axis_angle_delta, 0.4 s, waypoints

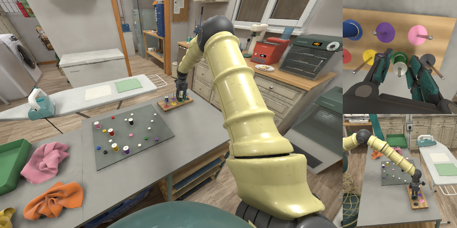R 911 -428 59, 0 0 -100, -6 -100 0, 41. Base. Camera 129 -32 626, 71 -28 -65, -37 -93 0

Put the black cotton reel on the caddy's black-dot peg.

position: -0.2 0.6 5.8
base: 0.0 0.0 0.0
